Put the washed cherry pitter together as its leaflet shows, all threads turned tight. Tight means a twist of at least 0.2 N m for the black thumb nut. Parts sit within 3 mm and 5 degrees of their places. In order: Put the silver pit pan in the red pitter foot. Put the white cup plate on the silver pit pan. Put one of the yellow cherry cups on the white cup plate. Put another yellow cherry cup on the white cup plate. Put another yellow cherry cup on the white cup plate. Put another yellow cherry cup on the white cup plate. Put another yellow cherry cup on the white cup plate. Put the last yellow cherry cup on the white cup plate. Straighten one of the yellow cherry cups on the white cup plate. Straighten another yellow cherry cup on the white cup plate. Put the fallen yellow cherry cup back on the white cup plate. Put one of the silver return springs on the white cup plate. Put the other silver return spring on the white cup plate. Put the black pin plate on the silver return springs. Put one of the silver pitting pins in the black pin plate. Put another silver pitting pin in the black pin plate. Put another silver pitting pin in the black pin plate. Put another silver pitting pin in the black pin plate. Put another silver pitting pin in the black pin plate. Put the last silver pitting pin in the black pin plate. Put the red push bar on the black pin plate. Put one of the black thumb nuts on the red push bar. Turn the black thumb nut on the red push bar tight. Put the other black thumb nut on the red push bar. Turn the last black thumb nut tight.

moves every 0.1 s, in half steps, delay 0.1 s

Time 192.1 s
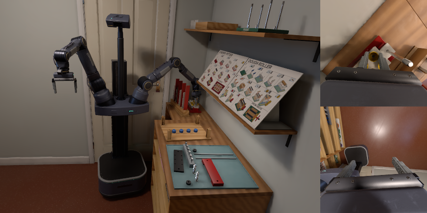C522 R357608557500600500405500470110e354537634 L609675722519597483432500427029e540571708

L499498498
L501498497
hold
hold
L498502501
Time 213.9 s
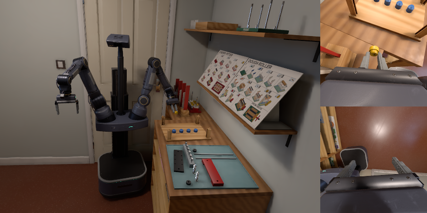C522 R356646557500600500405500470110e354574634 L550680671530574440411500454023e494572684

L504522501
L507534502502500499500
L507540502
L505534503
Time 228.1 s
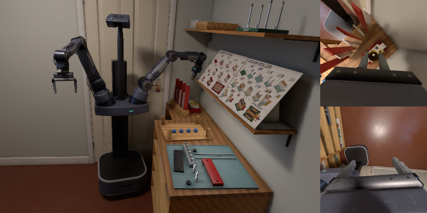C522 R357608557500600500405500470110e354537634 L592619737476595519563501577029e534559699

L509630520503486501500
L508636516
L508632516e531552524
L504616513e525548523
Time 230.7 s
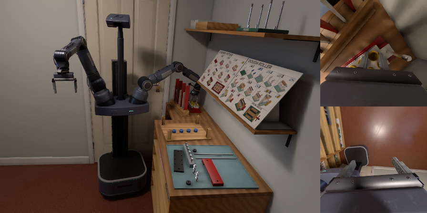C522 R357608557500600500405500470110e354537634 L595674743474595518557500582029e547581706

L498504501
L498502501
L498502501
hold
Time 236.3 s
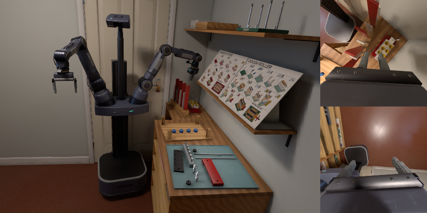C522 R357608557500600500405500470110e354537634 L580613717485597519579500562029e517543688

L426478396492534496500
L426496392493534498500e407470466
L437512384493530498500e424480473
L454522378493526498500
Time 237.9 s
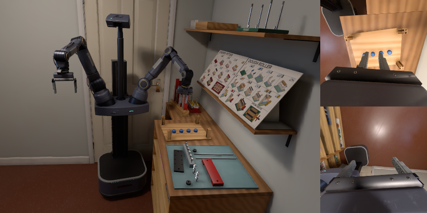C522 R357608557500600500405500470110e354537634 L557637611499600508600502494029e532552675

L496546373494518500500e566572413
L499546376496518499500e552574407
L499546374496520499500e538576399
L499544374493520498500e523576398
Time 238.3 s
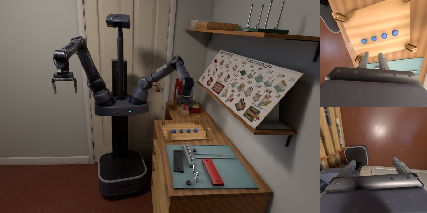C522 R357608557500600500405500470110e354537634 L557647583499600505598502481029e543568654

L499544376493518498500e508576396
L499546374494518500500e495580390
L499544380496518499500e481580391
L500540391495518497500e470578396
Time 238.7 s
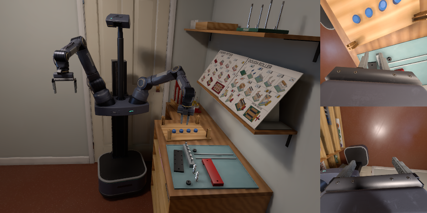C522 R357608557500600500405500470110e354537635 L555657556499600502595501468029e542584631

L501530420495512497500
L503518451497508499500
L504506480497504499500
L503500495
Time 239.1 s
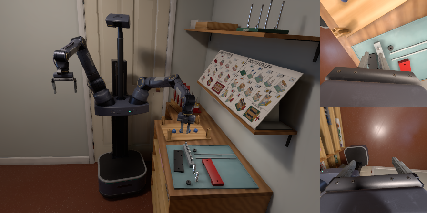C522 R356608557500600500405500470110e354537635 L555662544500600500592500462029e537594619

hold
hold
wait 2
L501498504
L503498503
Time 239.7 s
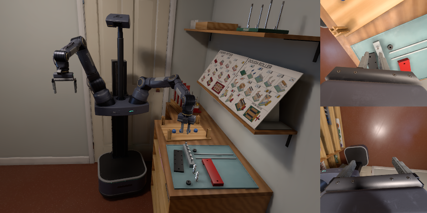C522 R356608557500600500405500470110e354537635 L555662544500600500592500462029e537594620

hold
hold
hold
L499498503 B503500500
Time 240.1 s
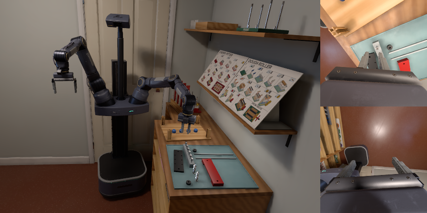C522 R357608557500600500405500470110e354537635 L556662544500600500592500462029e537594620

B510498500
B520496500
B532494500
B542493500
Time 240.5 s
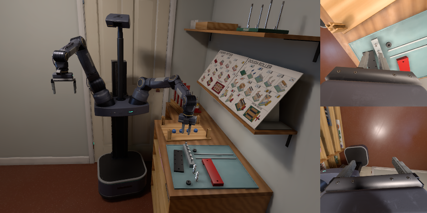C522 R357608550500600500405500470110e355537627 L557662536500600499592500462029e538594612

B551492500
B556491500
B562490499
B565489499
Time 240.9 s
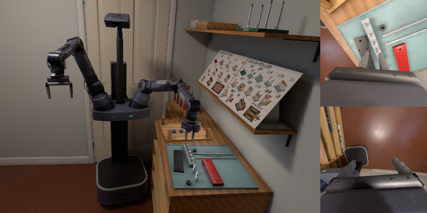C522 R360608529500600500405500470110e357537610 L560662516500600500592500462029e541594595

B567488499
B566489500
B561490500
B556491500
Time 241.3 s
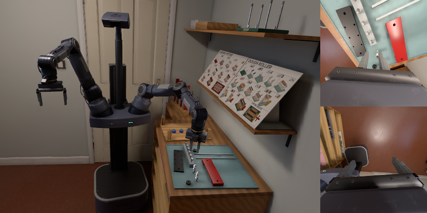C522 R364609498500600500405500470110e362537576 L564662484500600500592500461029e545594561

B551491500
B542493500
B533494500
B522496500
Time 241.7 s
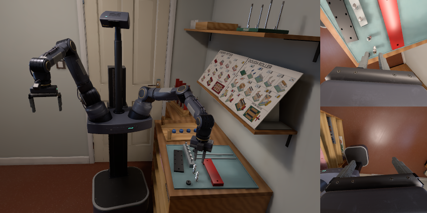C522 R367609481500600500405500470110e364537561 L566662467500600500592500461029e547593546

B511498500
hold
hold
hold
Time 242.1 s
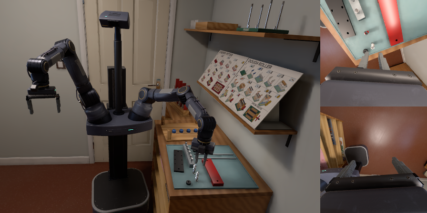C522 R367608478500600500405500470110e364537555 L567661464500600499592500462029e548593540

hold
hold
hold
hold
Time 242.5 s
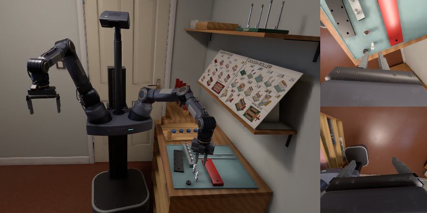C522 R367608477500600500405500470110e365537555 L567662463500600500592500461029e548594540

L499518503
L499538503
L499548503
L501544502
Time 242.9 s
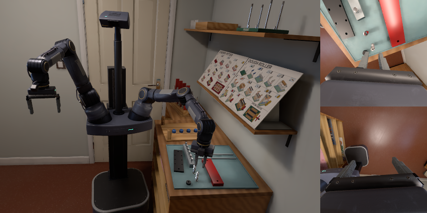C522 R367608477500600500405500470110e365537555 L567667463500600500592500461029e548595539

L501526502
hold
hold
hold
L496514506
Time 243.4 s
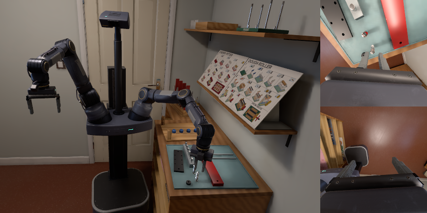C522 R367608477500600500405500470110e365537555 L567672463500600500592500461029e549598539

L494532508
L496540508
L499536504500500500480
L499524503
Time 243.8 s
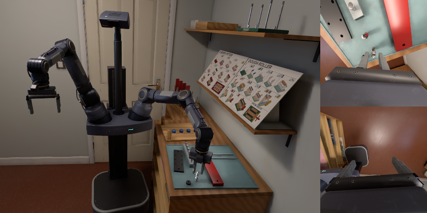C522 R367608477500600500405500470110e365537555 L566678464500600500592500461029e550600539

L499510503
hold
L499498503
hold
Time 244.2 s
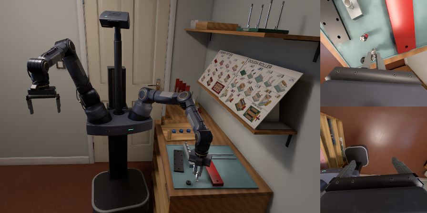C522 R367608477500600500405500470110e365537555 L566681465500600500592500461014e550601539

hold
L498498501500500500495
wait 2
L501498502
hold
L499496503
L499482503
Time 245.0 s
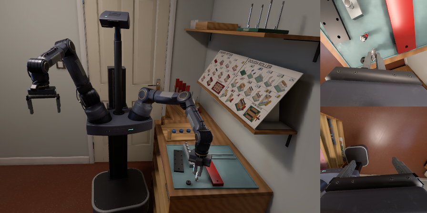C522 R367608477500600500405500470110e365537555 L566681464500600500592500461014e550602539

L499460503e501488504
L499430504
L500410513
L499406530
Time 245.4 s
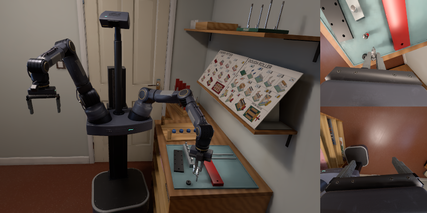C522 R367608477500600500405500470110e365537555 L566668465500600500592500461014e550595541

L500422552
L502436583e526432580
L503448606e529432600
L504452621e520430611
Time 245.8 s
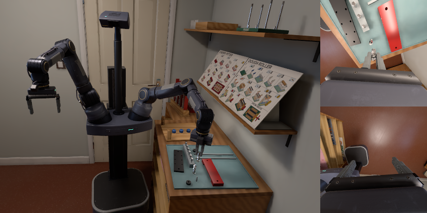C522 R367608477500600500405500470110e365537555 L567654481501600499592499461014e555580557

L503454625e506428614
L504454627e491428613
L504454627e477430609
L501454626e463432605
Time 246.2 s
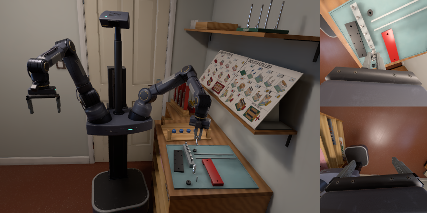C522 R367608477500600500405500470110e365537555 L568644507501600499592499461014e553564582

L502452628e447430600
L504452627e428430589
L504454627e409428576
L505452629e390426555
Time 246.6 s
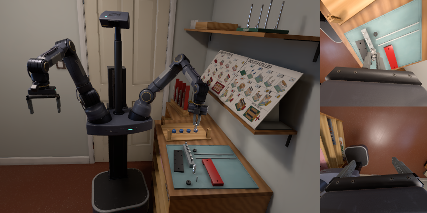C522 R367608477500600500405500470110e365537555 L569636530501600499592499461014e544553597

L503452625
L505452629
L503452630
L502452628
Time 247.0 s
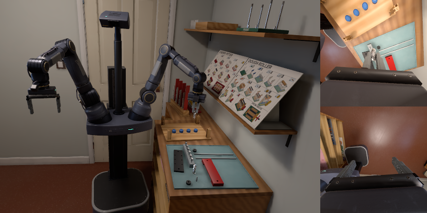C522 R367608477500600500405500470110e365537554 L570626557500600499592500462014e518538604

L503454625
L506454627
L506454627
L505454629
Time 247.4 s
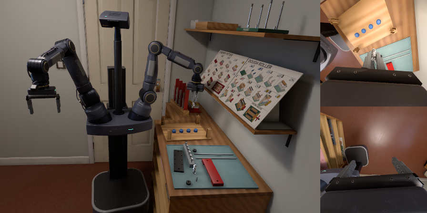C522 R367608477500600500405500470110e365537554 L571615587500600499592499462014e497532596

L504456627e495500485
L505454629
L503456625
L504458621
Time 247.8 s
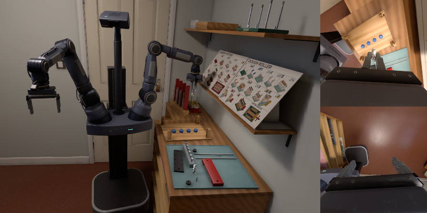C522 R367608477500600500405500470110e365537554 L572605613500600499592499462014e497532594

L503460611
L501470586
L501482554
L500492525
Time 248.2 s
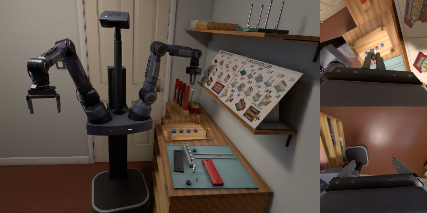C522 R367608477500600500405500470110e365537554 L572599631500600499592500461014e503533596

L501496508
hold
hold
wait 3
L498502501
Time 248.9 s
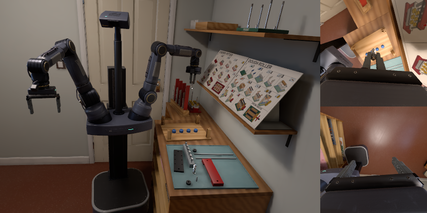C522 R367608477500600500405500470110e365537554 L572599632500600500592500461014e503533596

hold
hold
hold
B497501500
B488502500
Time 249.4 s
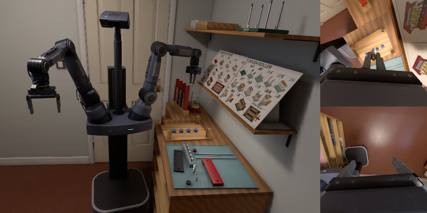C522 R367608477500600500405500470110e365537554 L572599632500600500592500461014e503533596

B476504500
B463506500
B453508500
B443509500
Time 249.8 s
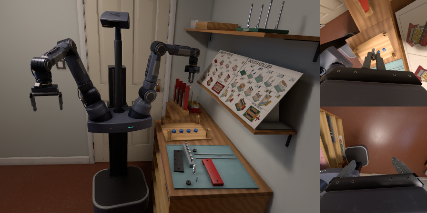C522 R365608492500600500405500470110e363537570 L570599646500600500592500461014e501533611

B439510500
B435511500
B436511499
B438511499
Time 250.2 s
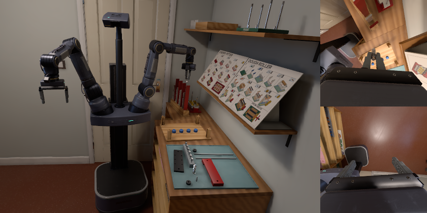C522 R362608518500600500405500470110e359537595 L567599673500600499592500461014e498533637

B444510500
B453508500
B464506500
L500498494 B475504500
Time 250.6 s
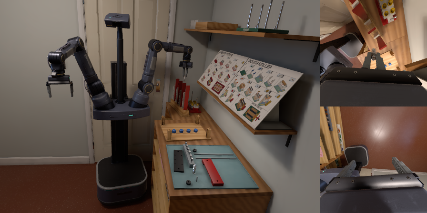C522 R359608540500600499404500470110e356537616 L564599694500600499592500461014e495533658

B488502500
hold
hold
hold
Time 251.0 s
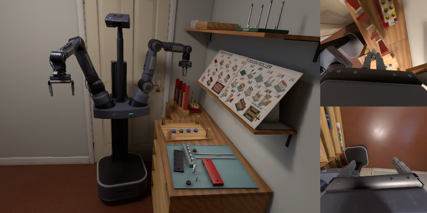C522 R358608542500600500405500470110e356537619 L564599696500600500592500461014e495533661

L499500503500498500500
hold
hold
hold
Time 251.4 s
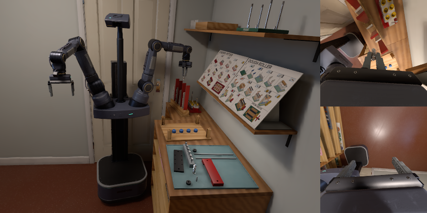C522 R358608542500600500404500470110e356537619 L564599696500600500593500462014e495533661

L515502506
L533504510
L563512519
L590520529
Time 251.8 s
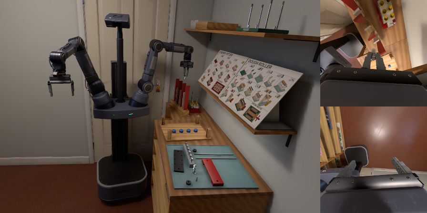C522 R358608542500600500405500470110e356537619 L568600697500600500593500462014e498534662

L607530536
L612536539
L606542541
L592542541
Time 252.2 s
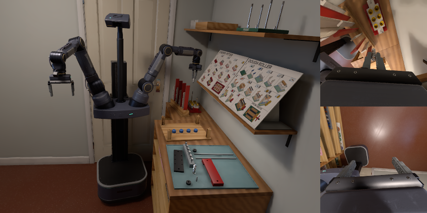C522 R359608542500600500405500470110e356537619 L593608705499600499592501462014e522545675

L567546537
L540546527
L518554515
L504560505e506508511
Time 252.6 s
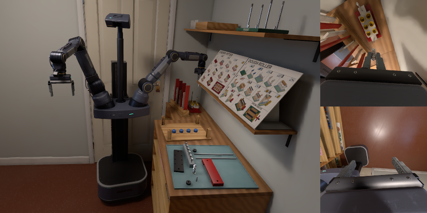C522 R359608542500600500404500470110e356537619 L604618711500600499593500462014e533554680

L498564501
L496564501
L498552501
L497538499
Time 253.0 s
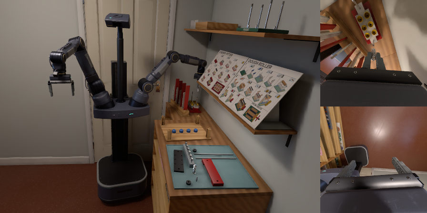C522 R358608542500600500404500470110e356537619 L604632711500600499593500462014e534556681

L498518501
L498506501
hold
hold
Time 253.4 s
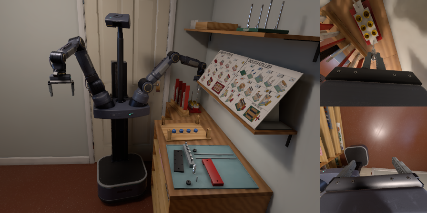C522 R358608542500600500404500470110e356537619 L604634711500600500593500462014e534556682

hold
hold
hold
L496498501
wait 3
L499502503502500499500
L499508503504500499500
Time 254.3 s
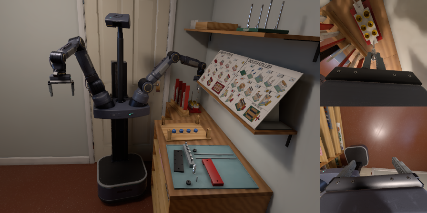C522 R358608542500600500404500470110e356537619 L604634711500600500593500462014e534556682

L499512503504500499500
L501512504504502499500
L501510502
L500510500
